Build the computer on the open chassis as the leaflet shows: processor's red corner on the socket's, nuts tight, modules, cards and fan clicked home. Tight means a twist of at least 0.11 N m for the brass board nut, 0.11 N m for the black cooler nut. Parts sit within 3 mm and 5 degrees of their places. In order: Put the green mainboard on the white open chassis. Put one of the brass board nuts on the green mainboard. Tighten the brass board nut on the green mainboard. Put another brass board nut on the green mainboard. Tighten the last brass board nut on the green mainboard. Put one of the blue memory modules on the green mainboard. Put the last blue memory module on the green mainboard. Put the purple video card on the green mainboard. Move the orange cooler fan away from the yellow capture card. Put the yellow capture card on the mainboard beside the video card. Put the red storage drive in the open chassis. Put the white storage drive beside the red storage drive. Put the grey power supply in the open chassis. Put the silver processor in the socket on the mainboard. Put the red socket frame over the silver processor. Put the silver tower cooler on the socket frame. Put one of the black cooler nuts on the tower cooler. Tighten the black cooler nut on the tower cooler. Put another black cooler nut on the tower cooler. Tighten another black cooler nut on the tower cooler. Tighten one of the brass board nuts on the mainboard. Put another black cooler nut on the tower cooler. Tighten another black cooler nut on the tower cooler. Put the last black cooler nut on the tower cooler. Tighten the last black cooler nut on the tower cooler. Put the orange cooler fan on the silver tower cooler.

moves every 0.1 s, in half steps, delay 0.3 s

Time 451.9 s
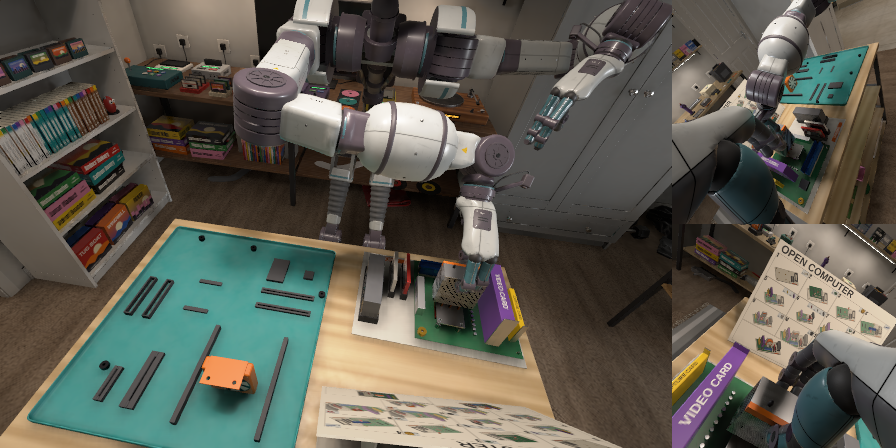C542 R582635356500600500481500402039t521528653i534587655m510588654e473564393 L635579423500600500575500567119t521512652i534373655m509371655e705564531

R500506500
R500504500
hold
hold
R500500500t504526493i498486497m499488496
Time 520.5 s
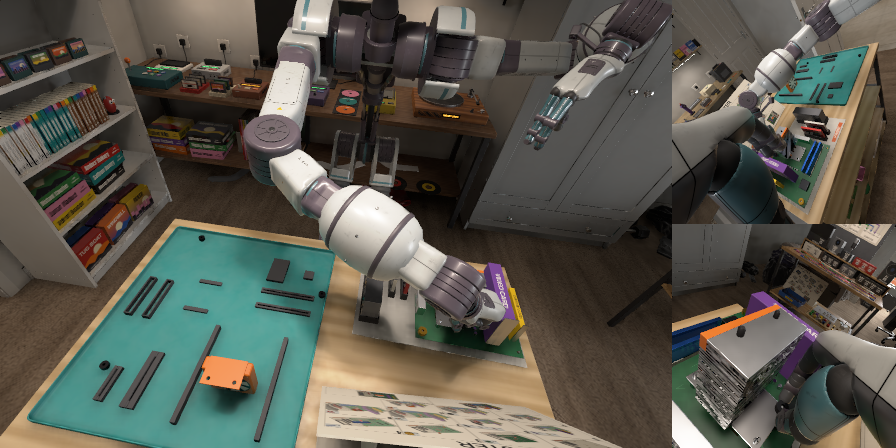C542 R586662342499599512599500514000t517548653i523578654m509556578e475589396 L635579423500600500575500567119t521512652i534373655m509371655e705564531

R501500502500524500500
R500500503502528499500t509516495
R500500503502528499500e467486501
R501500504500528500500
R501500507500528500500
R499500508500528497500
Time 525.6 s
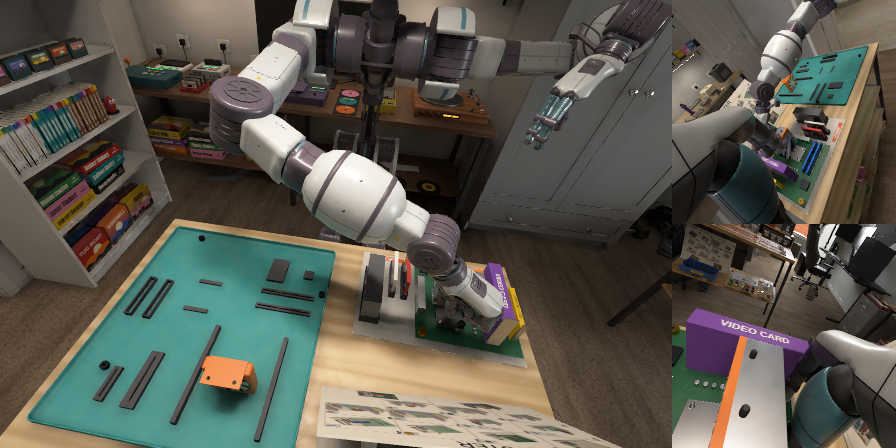C542 R585656343506599511589499454016t521532653i523583655m508555593e460571396 L634579423500600500575500567119t521512652i534373655m509371655e705564531

R502498499502482499500
R502500499503482497500
R500502497504484499500
R499502498504484499500
R499500498502482499500
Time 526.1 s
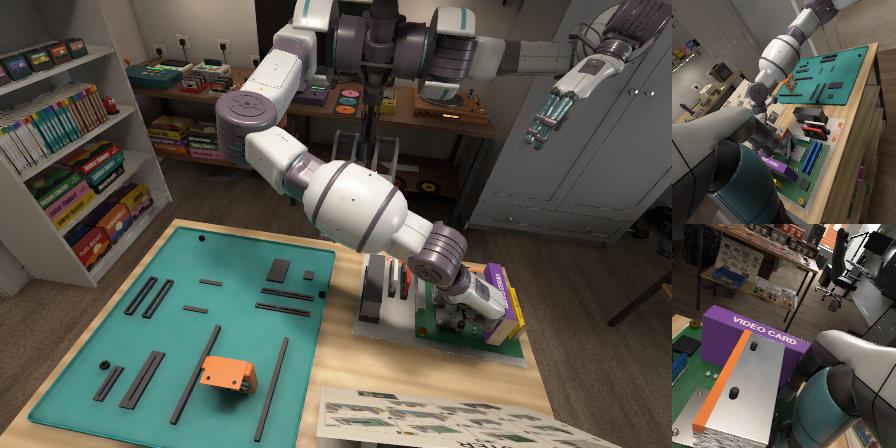C542 R586656343505599514595500470016t521532653i523583655m508555593e462578396 L635579423500600500575500567119t521512652i534373655m509371655e705564531

R500502500502482499500
R502504499502484499500t500501500e520510499
R502514499504488499500
R502520499503494500500
R500526500500496500500
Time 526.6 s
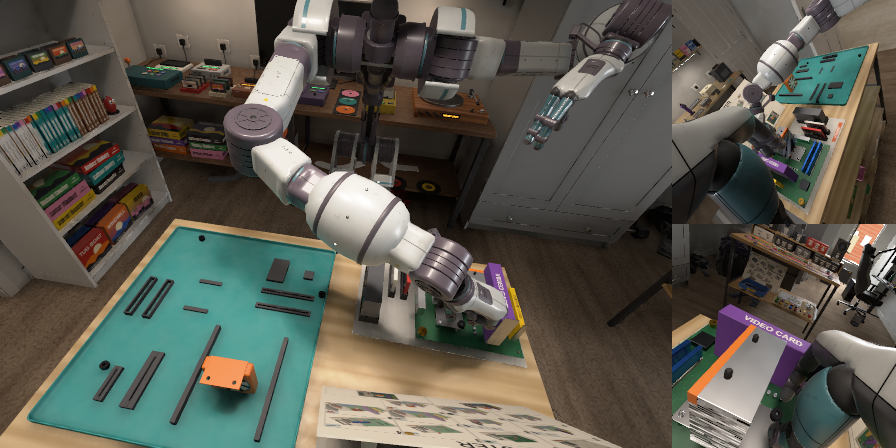C542 R585656342504598517599499486016t521532653i523583655m508555593e466584396 L634579423500600500575500567119t521512652i534373655m509371655e705564531

R500518500500490500500
R501508502500480500500
R503502500500472500500
R503504497500470500500
R503504497500478500500
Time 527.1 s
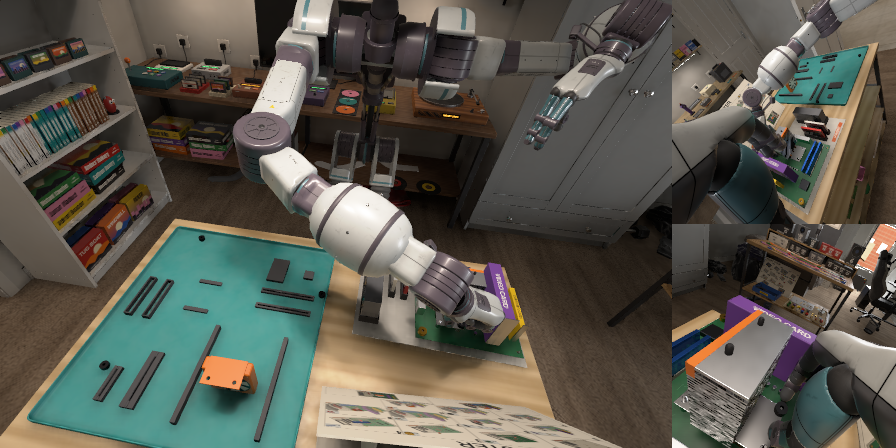C542 R586661342503598519600498495015t521533653i523583655m508555593e470588397 L634579423500600500575500567119t521512652i534373655m509371655e705564531

hold
Rt499499500
hold
hold
Rt499503500i500497500
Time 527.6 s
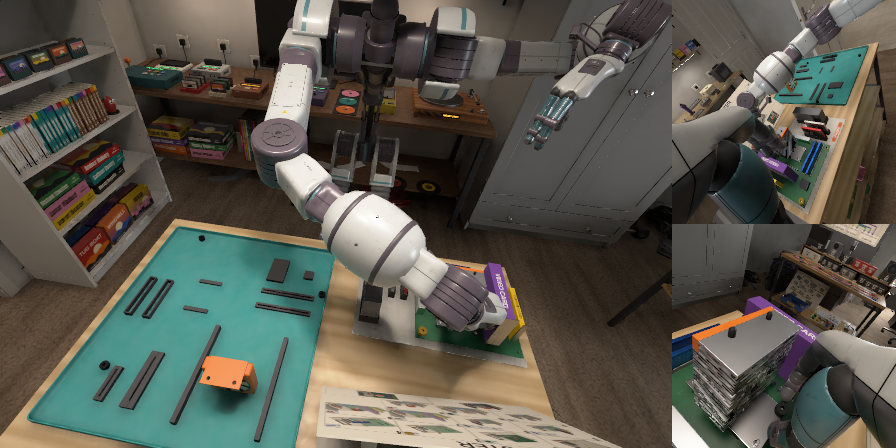C542 R586661342499598519599498515015t522533653i523583655m508555593e478591396 L635579423500600500575500567119t521512652i534373655m509371655e705564531

Ri500496500
Rt499504500i500496500
Rt499504500i500496500
Rt499504500i500496500
Rt500504500i500501500
Rt500505500i500501500
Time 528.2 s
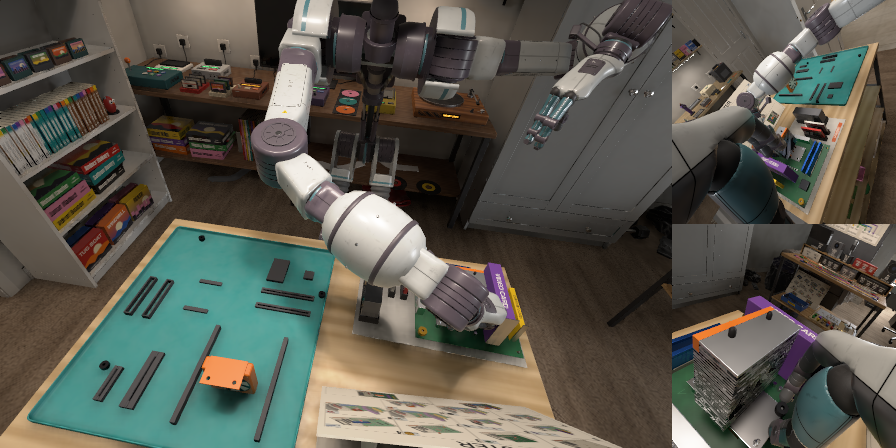C542 R586661342499598519599498515012t522535653i523580655m508555593e479591396 L634579423500600500575500567119t521512652i534373655m509371655e705564531

Rt500505500
Rt500505500
Rt500505500
Rt500505500
Rt499506500
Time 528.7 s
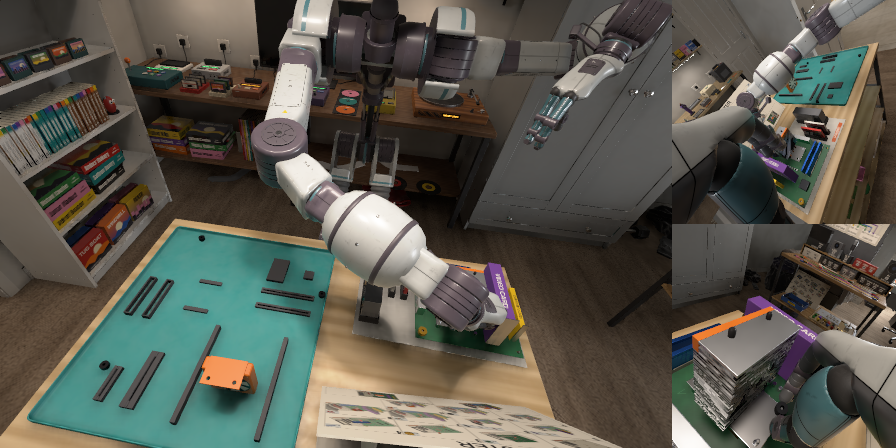C542 R586661342499598519599498515007t522540654i523580655m508555593e479590396 L634579423500600500575500567119t521512652i534373655m509371655e705564531

Rt499506500
Rt499502499i500498500
Rt500507497i501492498m500500499
Rt501512495i502486496m500499496
Rt501516494i502484495
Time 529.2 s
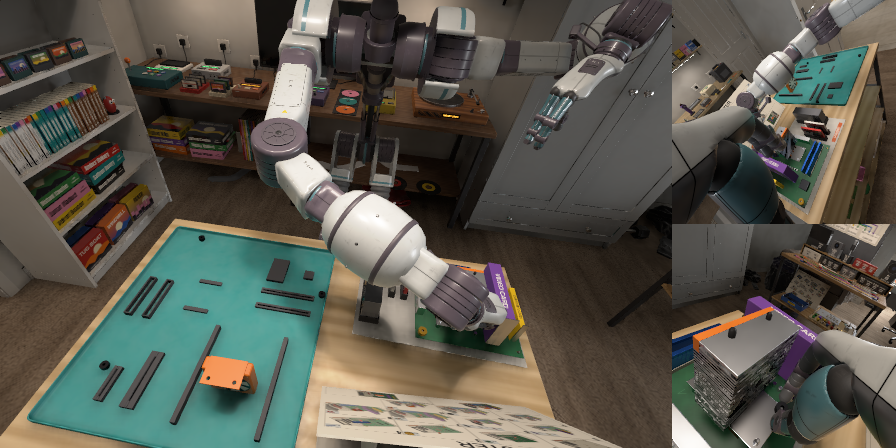C542 R586661342499598519599498515002t522545654i523580655m508555593e479590396 L634579423500600500575500567119t521512652i534373655m509371655e705564531

Rm500500496
Rt501515495m500500496
R498502501m500500496e499492498
R497502500500506500500m500500496e489492499
R497502500500514500500t501513496i502486496m500500496
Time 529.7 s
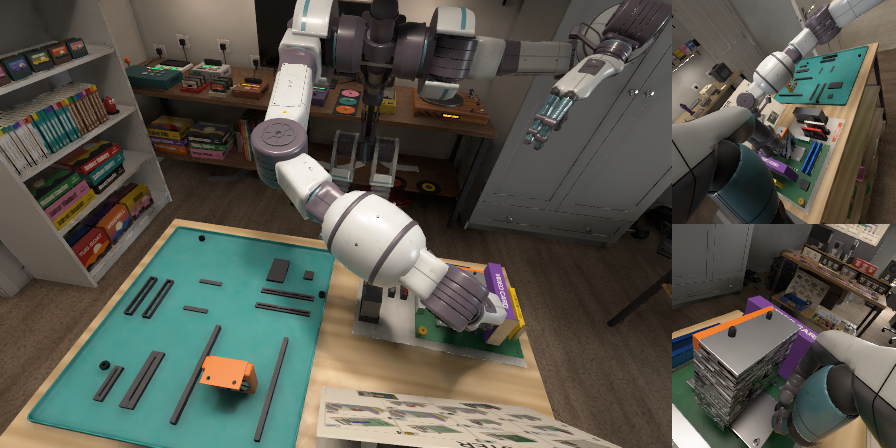C542 R586661342499598519599498515000t522546653i523578655m508554588e479591396 L634579423500600500575500567119t521512652i534373655m509371655e705564531

R497502500500520500500t501510497i502490497m500500496
R497502500500520500500t502511497i502488497m500500496
R497502500500520500500t503513496i502487496m500500497
R498502501500520500500t503514496i502485496m500501497
R498502501500520500500
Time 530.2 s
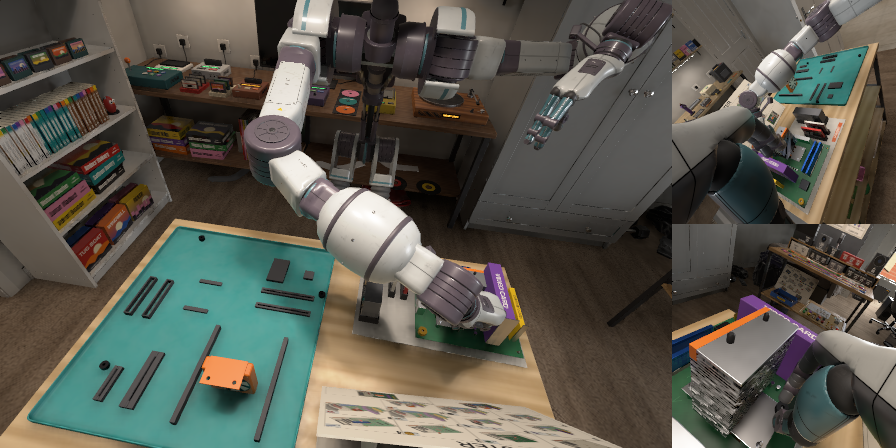C542 R586661342501598519600498503000t521547653i524578655m508554581e474589396 L634579423500600500575500567119t521512652i534373655m509371655e705564531

R498502501500520500500
R498502501500520500500i502485495e474486501
R498502501500520497500
R498502501500520497500
R498502501500520500500
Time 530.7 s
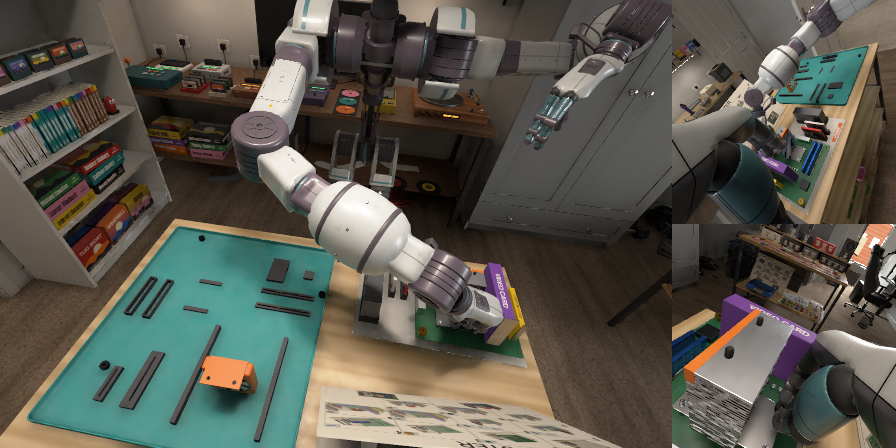C542 R585661342504598519599499485000t521547653i524578655m508555579e467586397 L634579423500600500575500567119t521512652i534373655m509371655e705564531

R498502501500520500500
R498502501500520500500e486478499
R498502501500520500500
R498502501499520498500
R498502501500520497500
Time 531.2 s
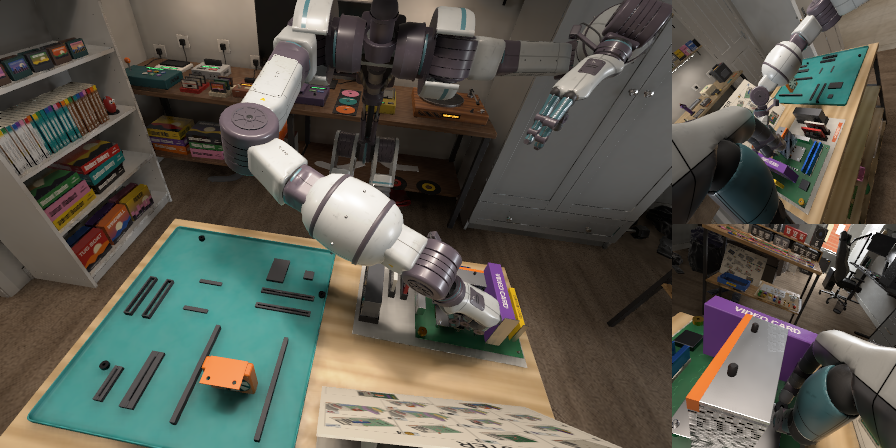C542 R585661342507598518595499469000t521547653i523578655m508555579e463583397 L634579423500600500575500567119t521512652i534373655m509371655e705564531

R498502501502520499500e492472496
R498502501500518500500t504513496
R500502503500518500500
R500502503500520500500
R498502501500520500500
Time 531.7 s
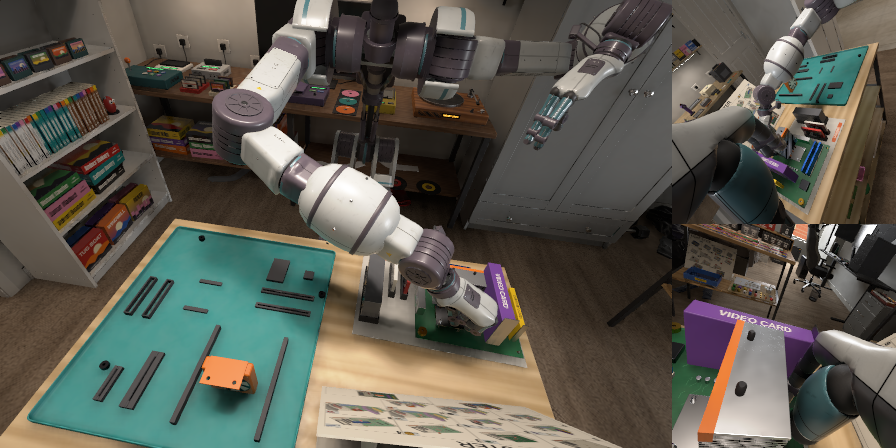C542 R585661343510598516588499452000t520548653i523578655m508555579e460577396 L634579423500600500575500567119t521512652i534373655m509371655e705564531

R498502501499514498500
hold
Rt505513496
hold
hold
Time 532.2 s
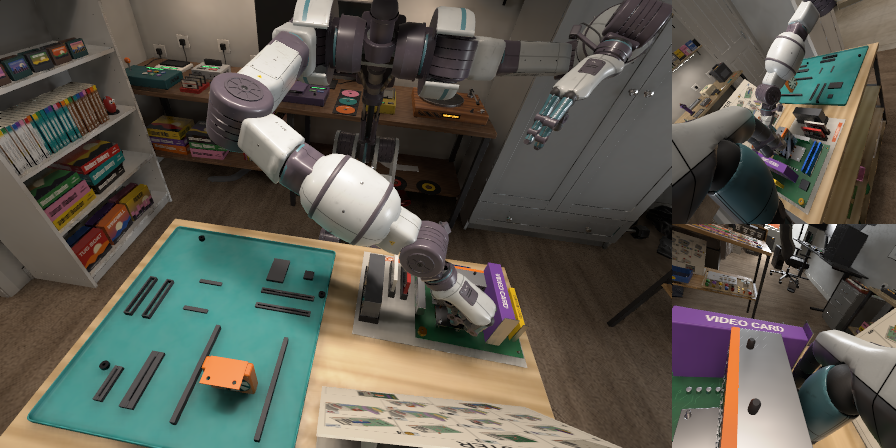C542 R585661343513598514579498439000t521548653i523578655m508555579e459569396 L634579423500600500575500567119t521512652i534373655m509371655e705564531

Rt503508497i501490497
Rt500502499i500498499
Rt500499500i500501500
hold
Rt500499500
Rt500498500i500501500
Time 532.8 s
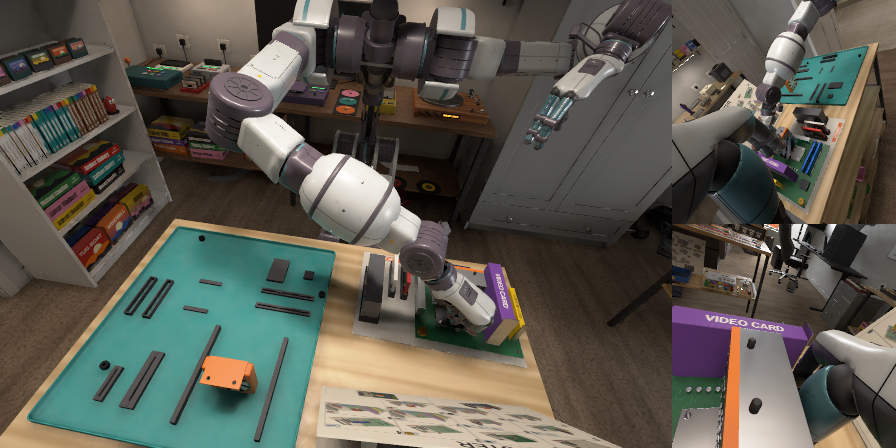C542 R585661343513598514579498439000t521547653i523580655m508555579e459569396 L634579423500600500575500567119t521512652i534373655m509371655e705565531

Rt500495500i499503500
Rt501487501i499508500m500499505
Rt501483501i499507500m500498509
Rt501483501i500503500m500498509
R500504500t500486500i500499500m500500508
Ri500497500m500501506
R500504500500498500500i500497500
R499502498500492500500i500497500
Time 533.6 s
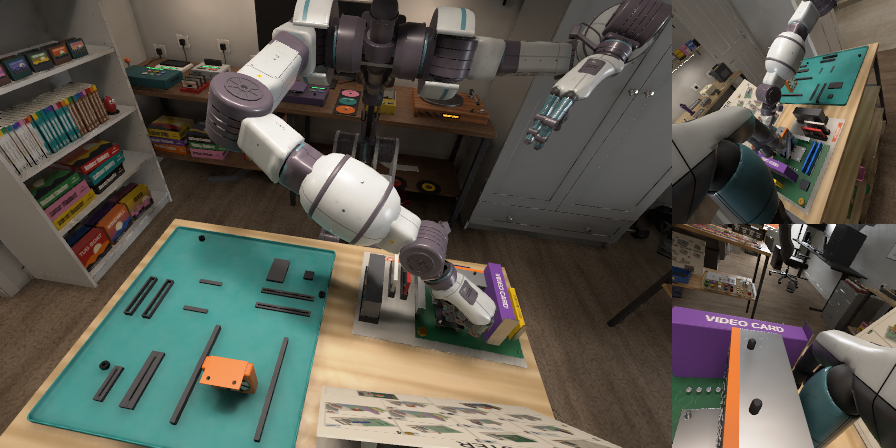C542 R585661343513598514579498439016t522534653i522588655m509553586e459569396 L634579423500600500575500567119t521512652i534373655m509371655e705565531

R499500498500486500500t499498501e501514502
R500500497498476501500t499500501m500500501
R503498497496466501500t499502501i500499500
R503500500496464501500t500506500
R502500499496464501500t500506500
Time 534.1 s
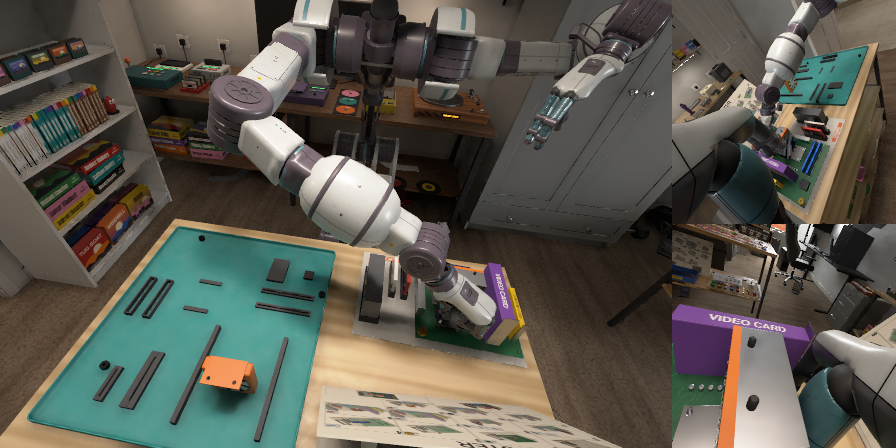C542 R585661343512598515583498444022t522526653i523584655m509554592e459571396 L634579423500600500575500567119t521512652i534373655m509371655e705564531

R502500499497464500500t500505500e520534502
R502500499497464500500
R504500499496464501500
R503502500497464503500
R502500499500464503500
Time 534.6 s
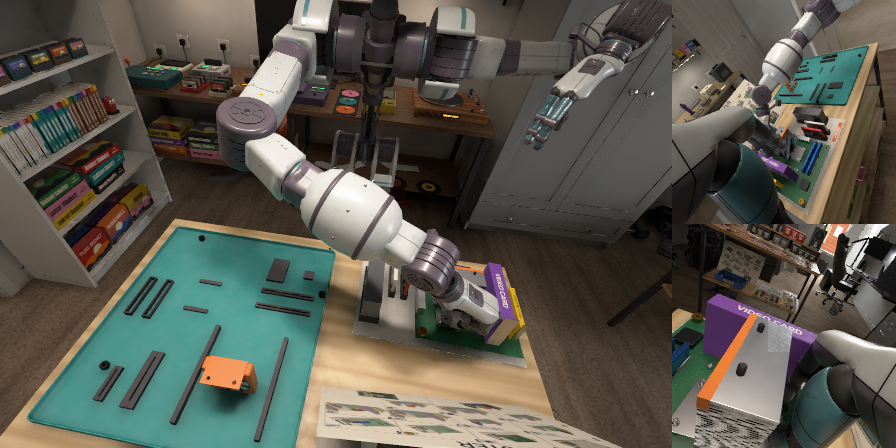C542 R585661343506599514596498473016t522532653i523583655m509554593e462581397 L634579423500600500575500567119t521512652i534373655m509371655e705564531

R503502497500464503500
R503504497500464503500e549506496
R503504500500468503500
R502502499498482501500
hold
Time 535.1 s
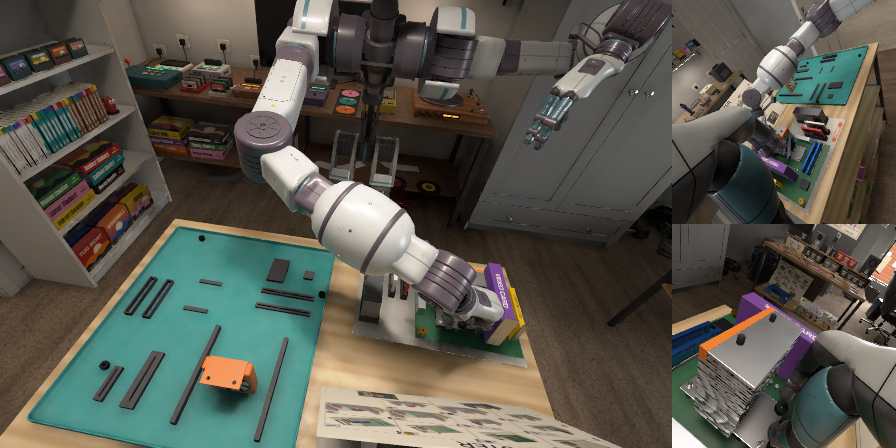C542 R585661342501599513600498507015t522533654i523583655m509554593e471588396 L634579423500600500575500567119t521512652i534373655m509371655e705564531

hold
hold
Rt499502500i500497500
Rt500505500i501494500
hold
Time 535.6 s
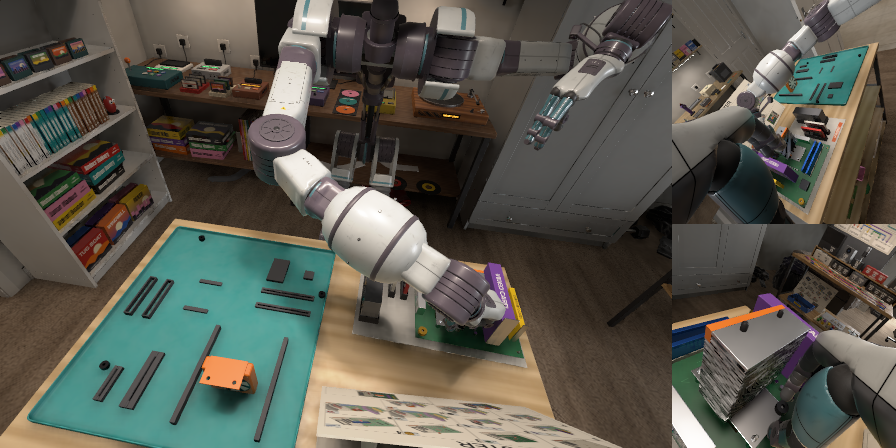C542 R586662342499599512598499522015t522533654i523583655m509554593e477588396 L634579423500600500575500567119t521512652i534373655m509371655e705564531

Rt500505500i501494500
Rt500505500i500500499
Rt500505500
Rt500506500
Rt501506499
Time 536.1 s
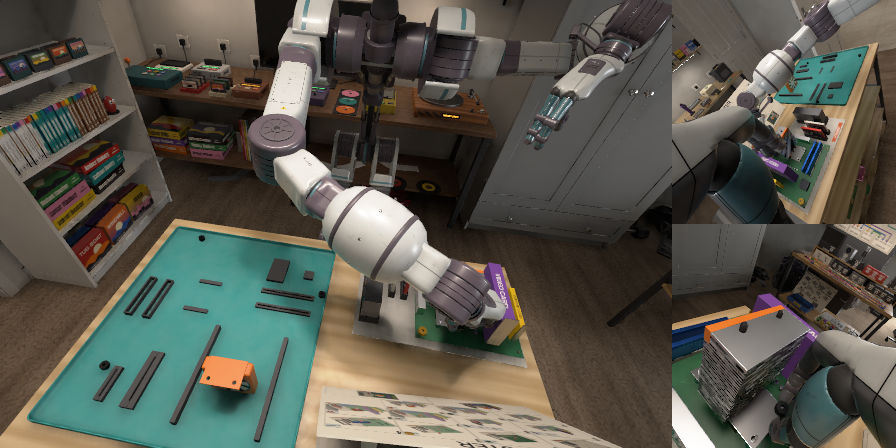C542 R586661342498599512598499522009t521538654i523579655m509554593e477588396 L635579423500600500575500567119t521512652i534373655m509371655e705564531

Rt501506499i500501500
Rt501506499
Rt501505500
Rt501505500i499501500
Rt501505500
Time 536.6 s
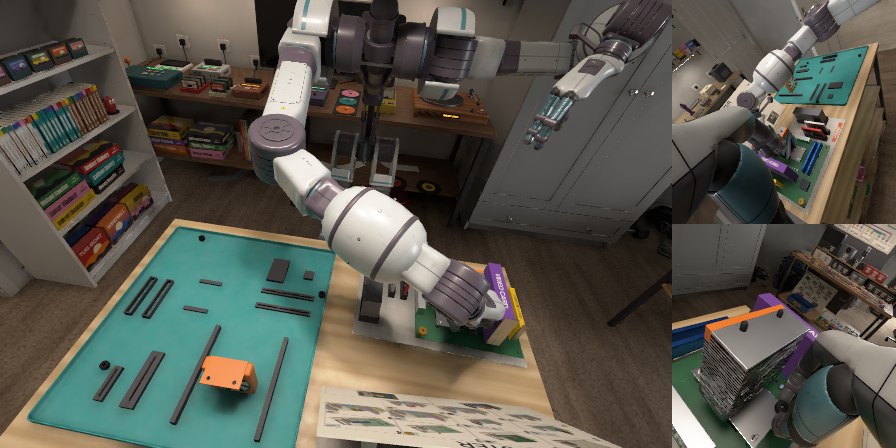C542 R586662342498599512598499522004t520543653i523581655m509554593e477588396 L634579423500600500575500567119t521512652i534373655m509371655e705564531

Rt502503499i500499500
Rt502509497i501492499m500500498
Rt503515495i502486497m500499496
Rt504518493i503484495
Rt504517494m500500496
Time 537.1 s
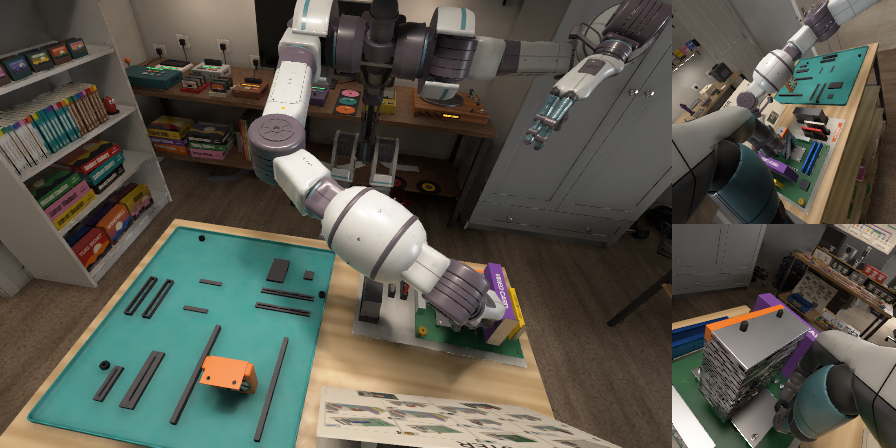C542 R585661342498599512598499522001t520547654i523581655m509554593e477588396 L634579423500600500575500567119t521512652i534373655m509371655e705564531

R500500503501502502500t504518494i502485496m500500496
R500500503501510502500m500500496
R500500503500518500500t505517494m500500496
R498500504500522500500
R498500504502520499500m500500496
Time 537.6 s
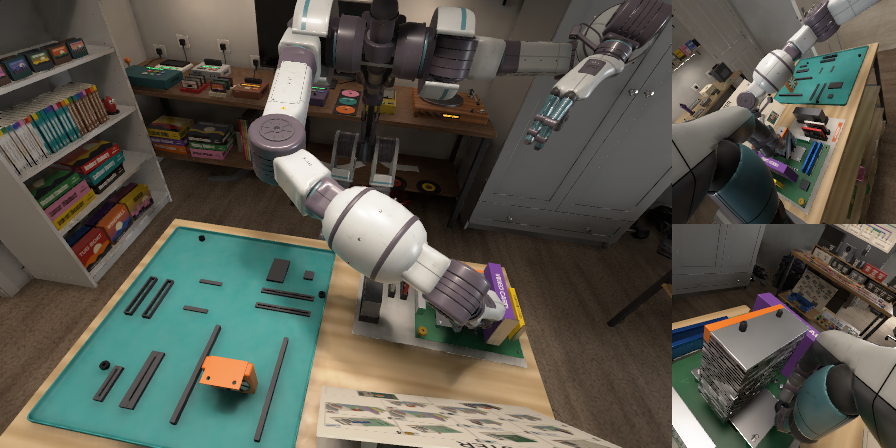C542 R586662342498599512598500520000t518549653i524579654m509554587e477588396 L634579423500600500575500567119t521512652i534373655m509371655e705564531

R500500503502514499500
R500500503500510500500t508517494m500500497
R500500503500508500500m500501498
R500500503500508500500
R498500504502508499500e490492501
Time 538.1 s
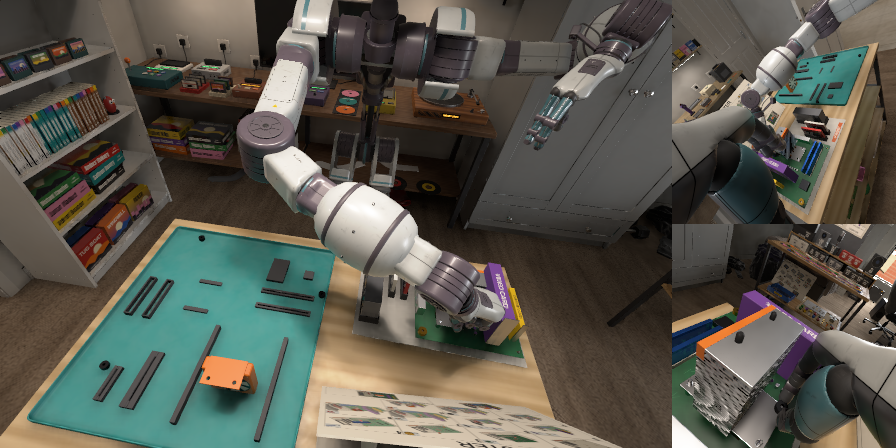C542 R586662342500599513600500505000t516549653i523578655m509554581e472587396 L634579423500600500575500567119t521512652i534373655m509371655e705564531

R499500506502508499500t509516495m500501499
R499500506500514500500
R499500506500518500500
R499500506500520500500
R498500507502522499500t511516495i502486495
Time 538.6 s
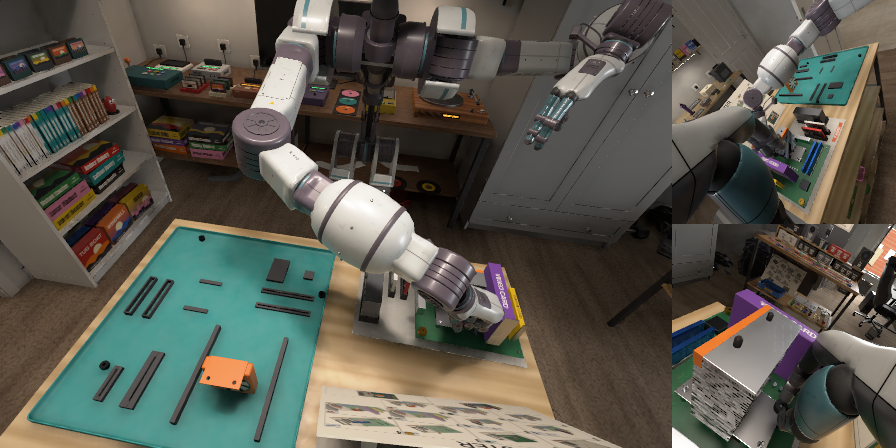C542 R585662342501599512600499497000t516550652i523578655m509555579e469585396 L634579423500600500575500567119t521512652i534373655m509371655e705564531

R499500508502522499500
R499500508502522499500e480474498
R499500508500522500500t513515496
R499498508500520500500
R502498509502514499500
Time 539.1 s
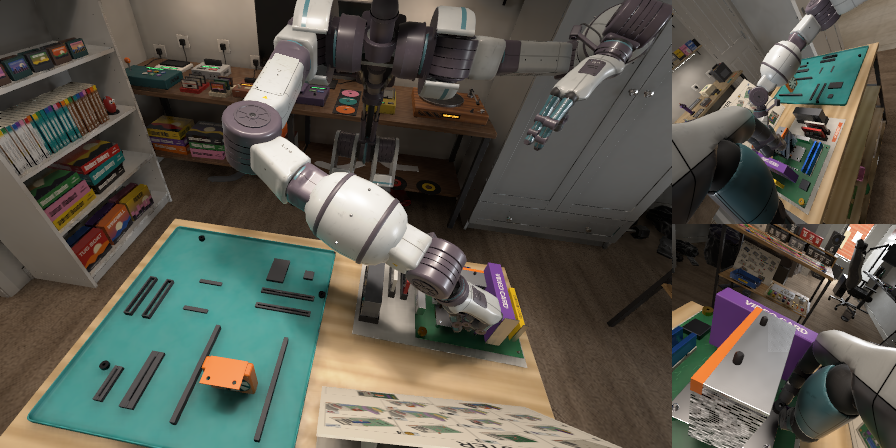C542 R585662342503599512597499478000t515552652i524577654m509555579e464582396 L634579423500600500575500567119t521512652i534373655m509371655e705564531

R502498509502508499500t515513496i502486496
R502498509502506499500
R502500512502508499500
R502498512502508499500
R503498513501508502500
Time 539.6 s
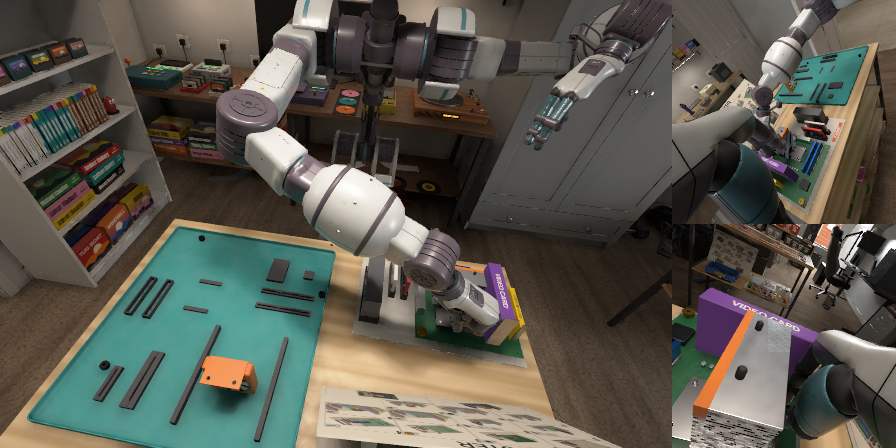C542 R585662341505599511594499465000t515554652i524577654m509555579e462576396 L634579422500600500575500567119t521512652i534373655m509371655e705564531

R503500513501514502500
R504500515502518499500
R504498515502520499500e500464497
R504498515502518499500t507511496i502487496e505464496
R507498515502510499500
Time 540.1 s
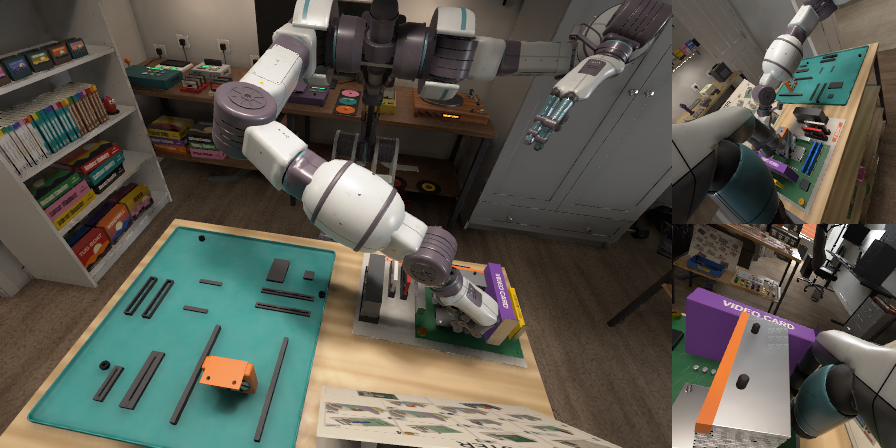C542 R584662341506599510589499455000t516556651i524576654m509555579e461573395 L634579422500600500575500567119t521512652i534373655m509371655e705564531

hold
hold
R505486512
R506474513
R507470512
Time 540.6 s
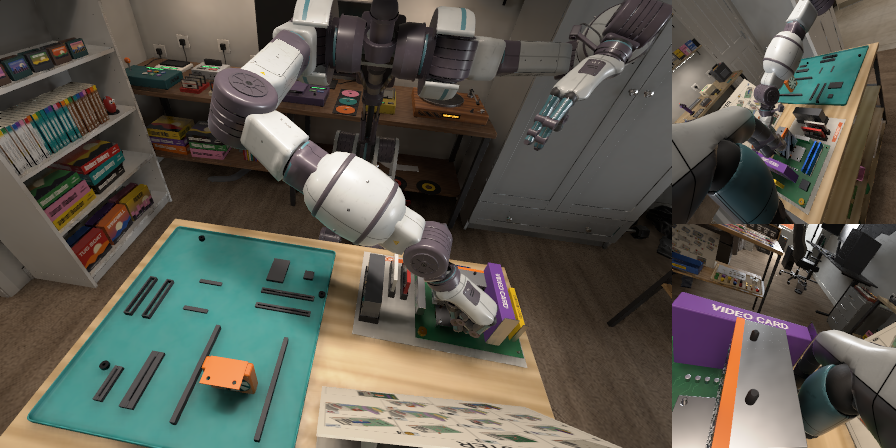C542 R584662341507599509584499446000t515558650i524575654m509555579e461567395 L634579422500600500575500567119t521512652i534373655m509371655e705564531

R504478507t506506498i501492497
R500486500t505507498i501491497
Rt504491504i499506502m500499503
Rt504493503i500502502m500499514
Ri500500502
